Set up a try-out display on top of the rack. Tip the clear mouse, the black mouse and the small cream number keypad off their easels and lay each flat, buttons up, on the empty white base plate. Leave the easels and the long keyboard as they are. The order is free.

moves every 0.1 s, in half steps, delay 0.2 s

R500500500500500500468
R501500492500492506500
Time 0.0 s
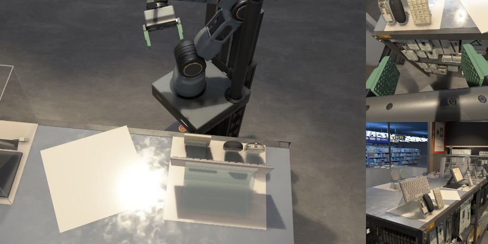C556 R495763499522542412403513482094e561771559

R502500478501478518500
R505500464502464530500
R511502453501454540500
R520506444497452548500
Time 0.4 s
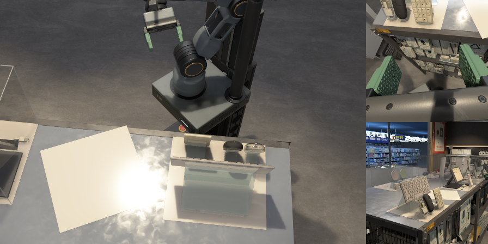C556 R495763495530547417406501467079e555769564

R526508440494452555500
R534510439492452557500
R538512441490452559500
R544514443488454561500
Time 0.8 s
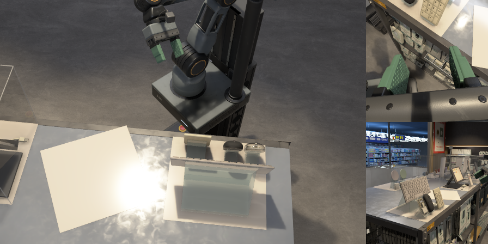C556 R500765482538558428430467437062e541764571

R548516444486456561500
R550516444484458561500
R552516446482458559500
R554518448482456559500
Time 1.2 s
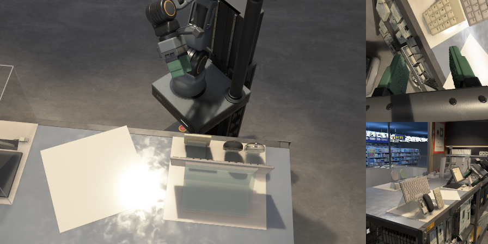C556 R510768470532568434476439425062e529762574

R552518446484456561500
R552518446484456561500
R554520446486456561500
R554520446486458559500
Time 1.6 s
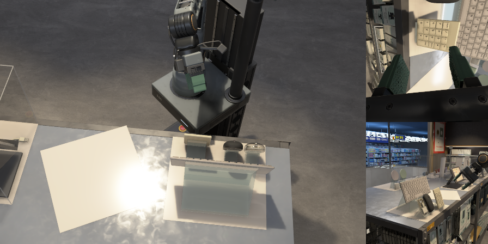C556 R521772458521573435531432433062e519760570

R554520444486458559500
R554520446488458561500
R556518446488458561500
R554516448488460559500
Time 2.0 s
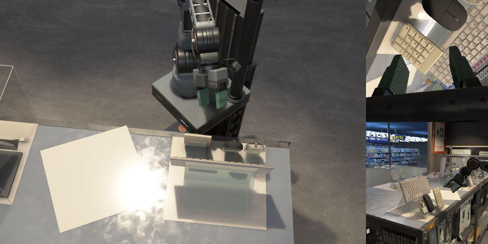C556 R533777446508574434576453456062e515758560

R551516450488462559500
R545514457492468551500
R536512465493474541500
R522508478496484524500
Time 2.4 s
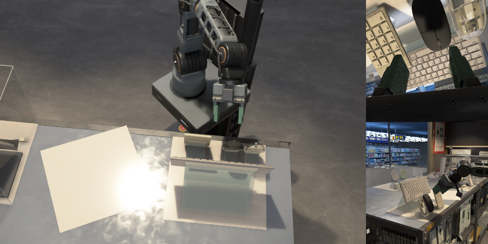C556 R544780435496570429598489483062e517758549

R510502493497494508500
R500500500
R498500502500500500500
hold
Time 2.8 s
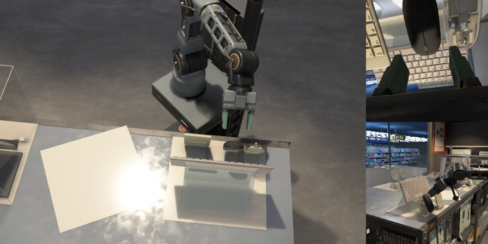C556 R547781432493568427600500491062e519758546

hold
R495506488
R492514473
R491524463
R493528462500502500500
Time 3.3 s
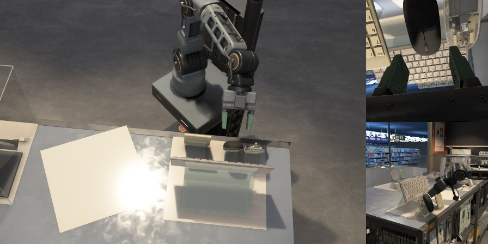C556 R546782431493568427600500491062e519758544

R492530473
R495538486
R498544500
R501542512
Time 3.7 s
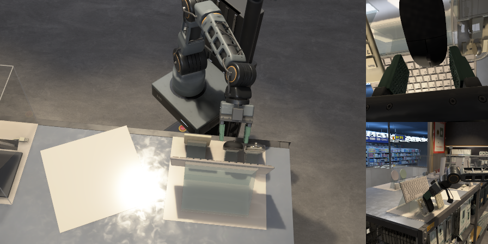C556 R544788424492568427599500490062e521758539

R501540518
R501540520
R501528514
R500512506
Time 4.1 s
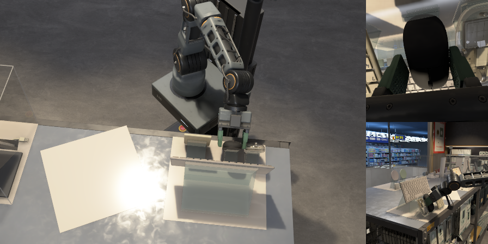C556 R544798426492568427599500490062e520758542

hold
hold
R500500500500500500493
hold
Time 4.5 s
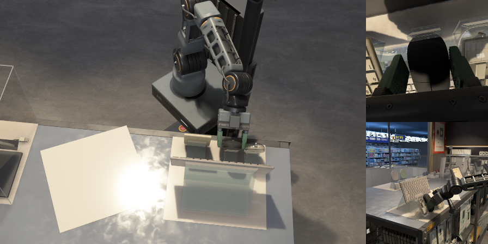C556 R545800427492568427599500490062e520758542

hold
hold
R498500500500500500493
hold
R500498500500500500493
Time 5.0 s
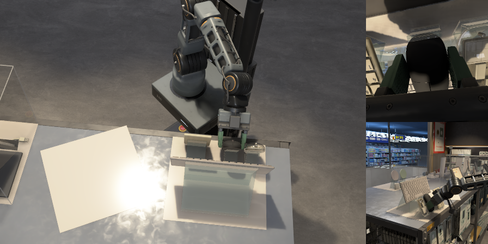C556 R545800427492568427599500490057e520758542

R500484500500500500504
R500460500
R500442506
R501434518
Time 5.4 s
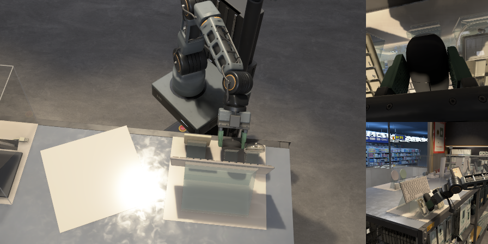C556 R545796427492568427599500490057e520758543

R501450518
R501476510
hold
hold
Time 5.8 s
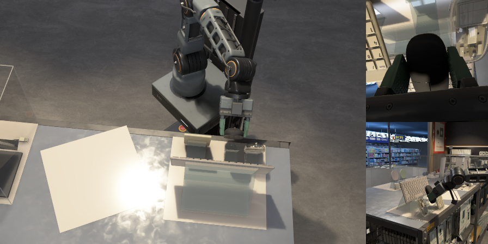C556 R545786430493568427599500490057e519758545

hold
hold
R496498500500498502500
R478482508503488516500
R455464513506478532500
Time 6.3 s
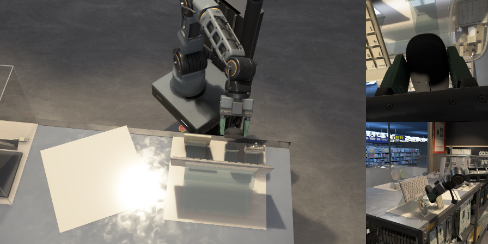C556 R545786430492568427600500490057e519758545

R431452515511468543500
R415452510516462553500
R402458501518456559500
R391466494520454561500
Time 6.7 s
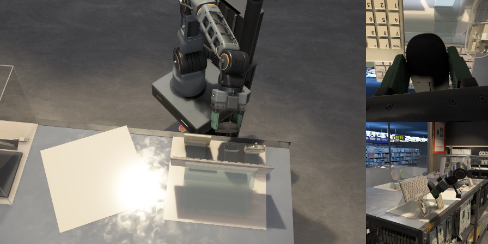C556 R534779433489571430596525510057e518758548

R387476486522454561500
R386486478524454558500
R388496472526454556500
R391508464528452556500
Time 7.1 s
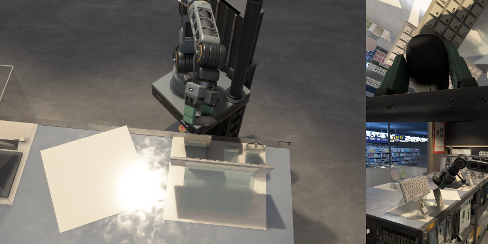C556 R511772431480575437568557546057e517758542

R397520455530450554500
R400530449534450552500
R405542441536450548500
R413550432537448545500
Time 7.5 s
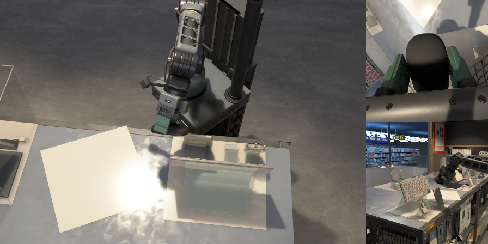C556 R488774424471579445520561577057e513761528

R421560428537448543500
R431564427535448544500
R445566428535446544500
R455564433533450542500
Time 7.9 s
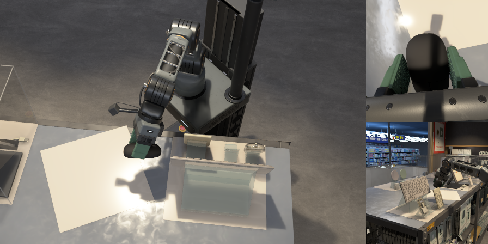C556 R469786409464583456471535589057e506772507

R466562444524460532500
R473556462516474523500
R482542479507486512500
R491532489
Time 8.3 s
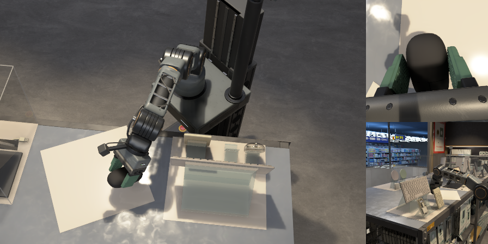C556 R460799396456581462438504578057e502784493

R495526492
R496524494
R496524496
R496522498
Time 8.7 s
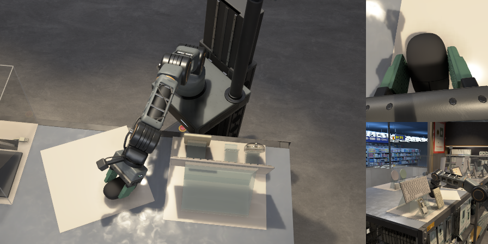C556 R458806394456581461435500576057e502785492

R498512500
hold
hold
R498506500504500502513
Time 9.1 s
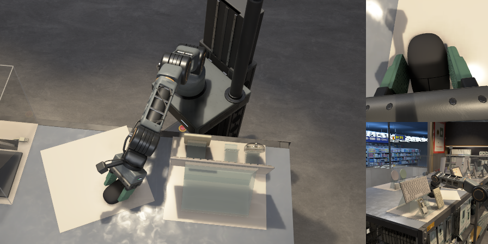C556 R457809393456580460435501576057e502784493

R498502500
R500502500502500500500
hold
hold
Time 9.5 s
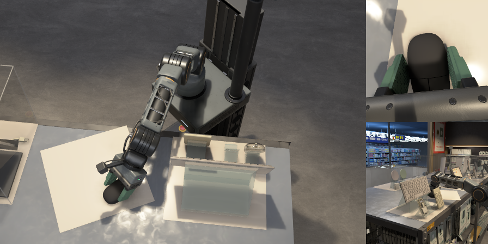C556 R457809393455581461435500576058e501785493

hold
hold
hold
R504472506500502500500
R511442515496506496500
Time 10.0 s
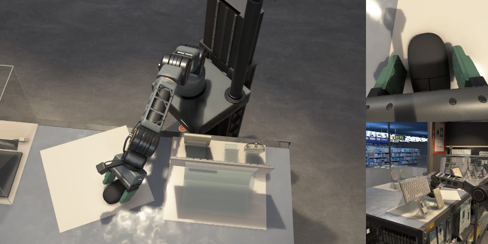C556 R457809393455581461435500576070e501785492

R527426536487522483500
R538424559478538470500
R554430574471548462500
R564440582469554460500
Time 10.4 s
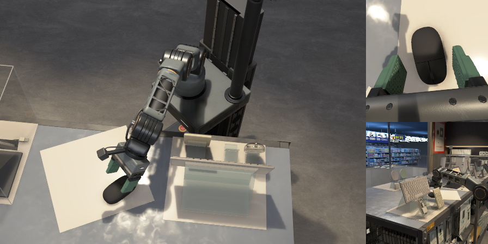C556 R462795401459582461448515584070e504778499

R576452581469554462500
R584460578469550464500
R594468573469548464500
R601474567469548462500
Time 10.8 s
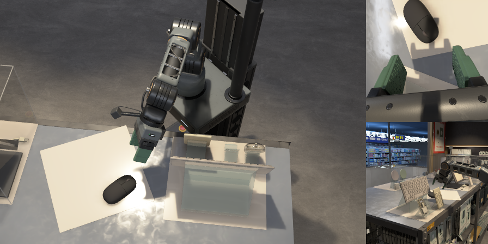C556 R479784418465582455491545589070e511764520

R608482558469548458500
R612488550469548456500
R617496538468546452500
R622502527470546448500
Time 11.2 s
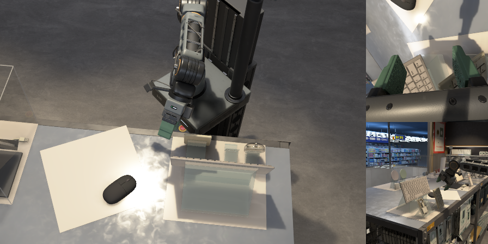C556 R501780431471579447537561570070e517758540

R625508515472546446500
R627514507474546446500
R626520501476544444500
R626524497476542444500
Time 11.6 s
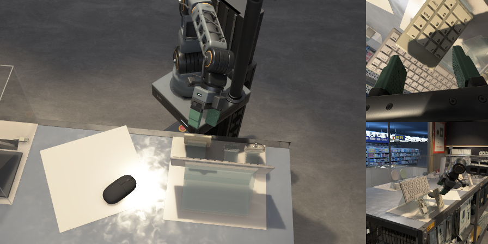C556 R528781435481576437578550536070e518758547

R620526493480542443500
R612528494482538445500
R594524493485532455500
R572518495490522467500
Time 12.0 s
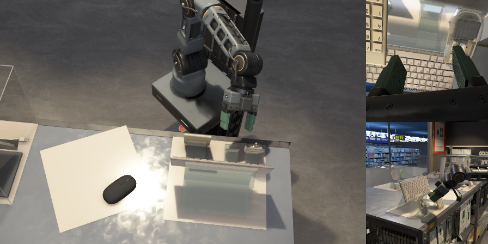C556 R553786434489571430599516502070e520758544

R542512495495512480500
hold
hold
hold
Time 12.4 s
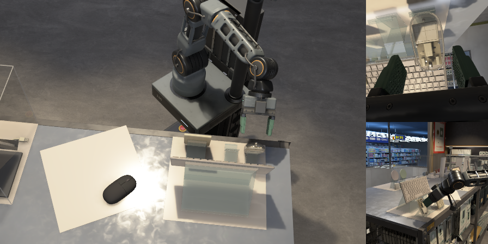C556 R563789433492568427599500490070e522758541

R499518488500500500500
R498538476500502500500
R498546470
R496540472
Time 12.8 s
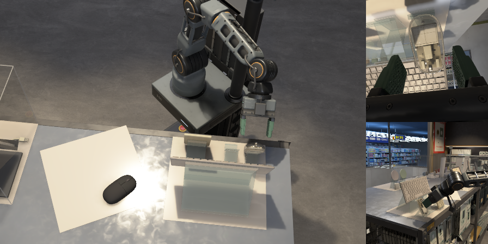C556 R563793431492568427599500489070e523759539

R497530482
R499520488
R500510494
hold
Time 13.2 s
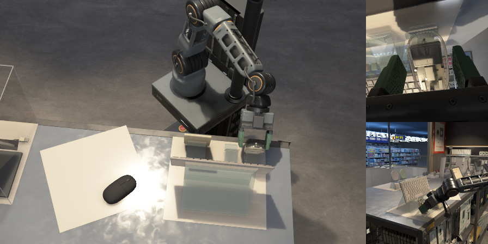C556 R562800426492568427599500489070e525759536

hold
hold
R500500500500500500493
hold
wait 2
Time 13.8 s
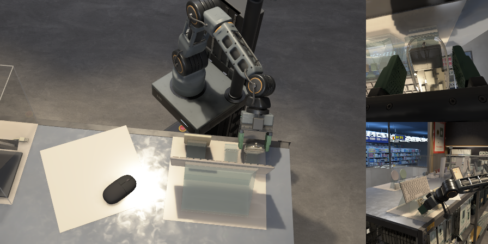C556 R562800426492568427599500489070e525759535

R500500500500500500493
hold
R500500500500500500493
hold
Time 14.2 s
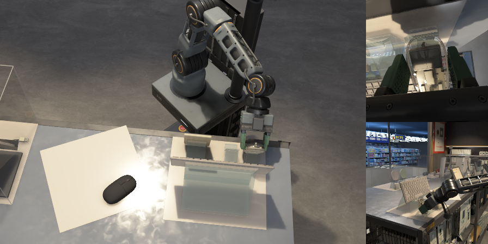C556 R562800426492568427599500489058e525759535

R500496500
R500474500
R500450500
R501438510
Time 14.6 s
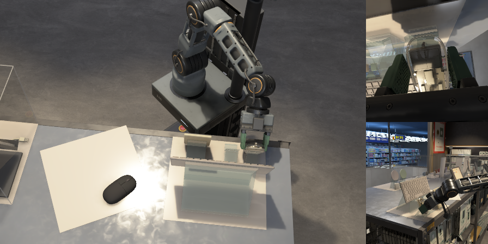C556 R562798426492568427599500489057e525759535

R501438520
R501460518
R500486506
hold
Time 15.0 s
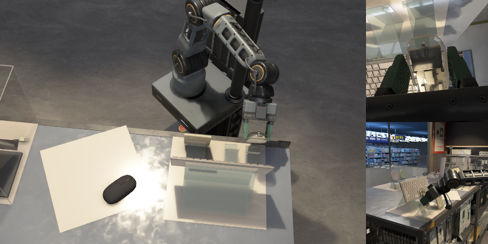C556 R562787429492568427599500489057e524759538

hold
R468492506503492512500
R437484513508482524500
R407478519510474533500
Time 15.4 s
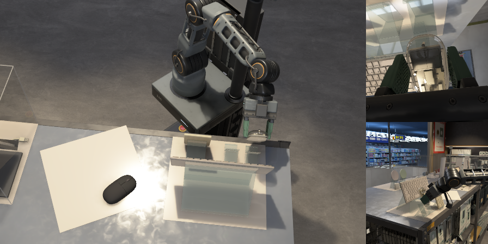C556 R560786429491569428600504491057e524759538

R391474520511468539500
R383474519513464543500
R379476515513464545500
R376480511513464547500
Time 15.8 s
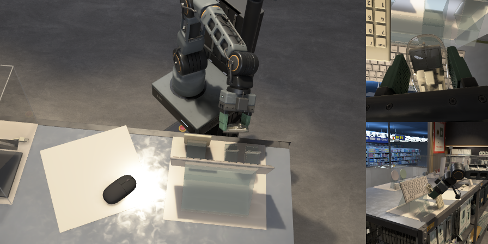C556 R538781433488572432594530516057e518758546

R374484509515464547500
R372488505515464545500
R372494499515464545500
R373500491517464547500
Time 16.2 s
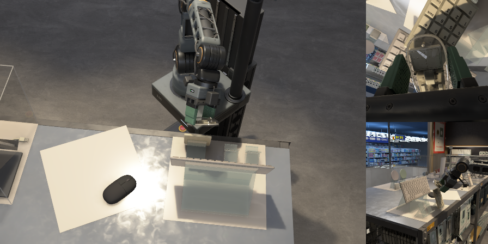C556 R511778436482575436571555544057e517758550

R373506487519462547500
R374512481521462545500
R376520479523462542500
R376526477525462542500
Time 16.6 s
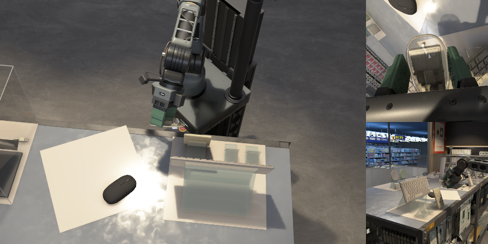C556 R484778434475577441535564569057e516758543

R376528477525460540500
R378532475527460538500
R380536475529460538500
R382540474531458540500
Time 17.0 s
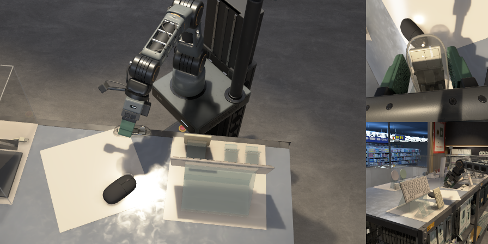C556 R458784429469580448494553585057e508761530

R382542476533456540500
R382544478535454542500
R388548480535454542500
R410548482529462534500
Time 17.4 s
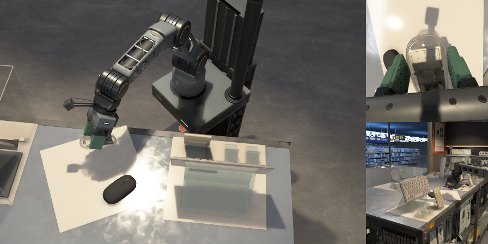C556 R433793425462582457454523586057e496769516

R437546485520474523500
R463540487511486513500
R483534489
R493528492
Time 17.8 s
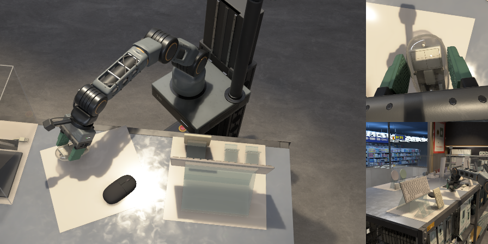C556 R418802422456581462435500576057e488776509

R496524496
R496524496
R496522498
R498514498
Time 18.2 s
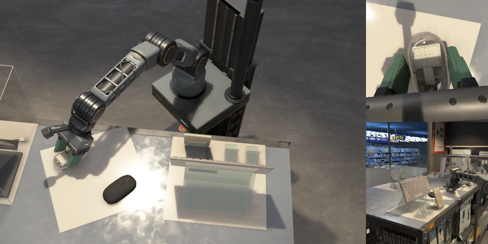C556 R417808420456581462434500575057e487777508

hold
hold
R498506500500500500537
R498502498
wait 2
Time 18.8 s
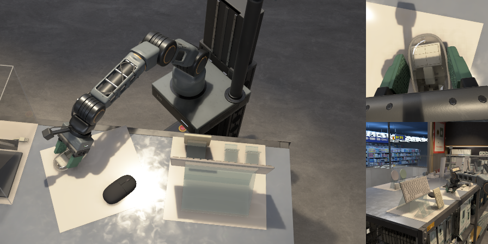C556 R417808420455581461434500575057e487777508

R500500500
hold
hold
hold
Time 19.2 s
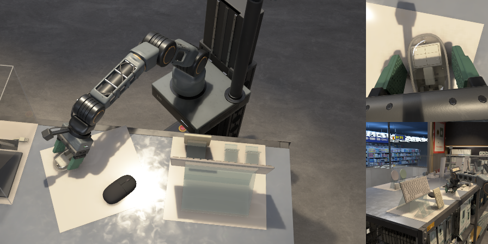C556 R416808420455581461434500575078e487777508

R500500500
hold
hold
R508472505500502498500
R521442511495506492500
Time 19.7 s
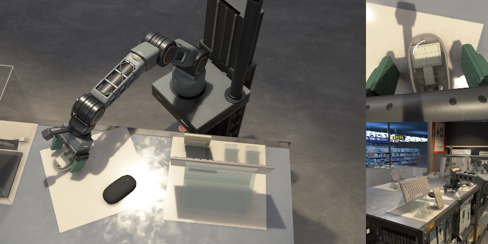C556 R416808420455581461434500575094e487777508

R547432517480524479500
R570444519467542466500
R588456518463550457500
R596468519460552453500
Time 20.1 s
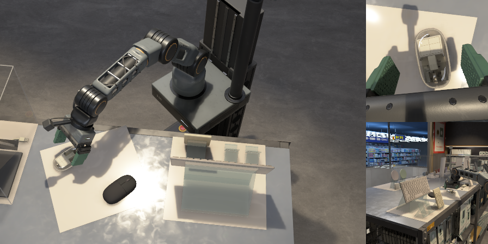C556 R423797423459581459445514582094e492772513

R602478521460554453500
R610482522462554451500
R614486524464554448500
R614490526466554448500
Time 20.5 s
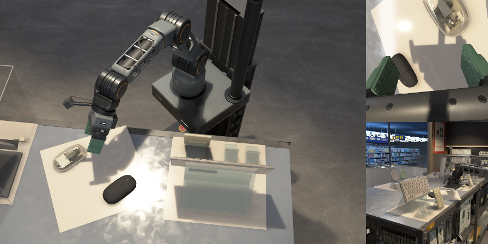C556 R445791427468580449491551585094e504762526

R614492528470552446500
R618492528472552444500
R618494528474552442500
R618498528474550440500
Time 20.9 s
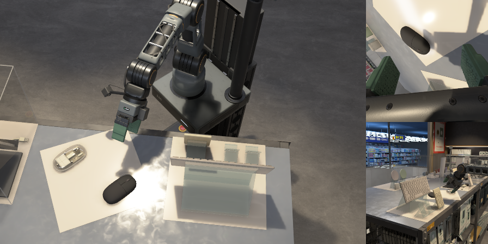C556 R470789432476576440545564563094e514758542

R618500526476550440500
R616500520478550439500
R613502514480546439500
R605504510482542439500
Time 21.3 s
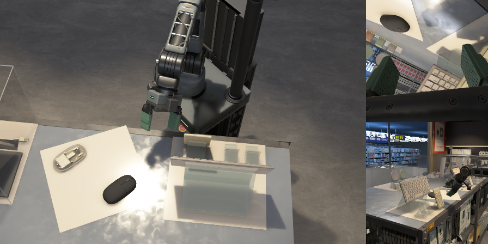C556 R495789438483572433587543525094e518758555

R587504508484534449500
R567502505487524461500
R536500501494512478500
R512500501499504492500
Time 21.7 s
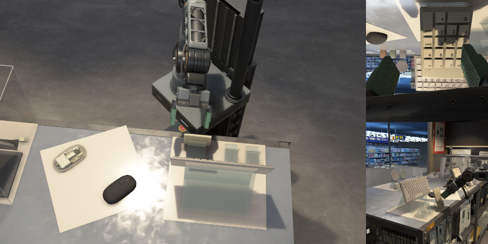C556 R516789440491568427600507494094e516758561

R502500500500500498500
hold
R500502496
R499512484
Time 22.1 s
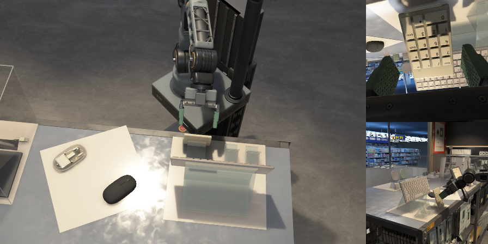C556 R519789440493567426599500490094e516759561

R500524474
R500530472
R500526476
R499520482
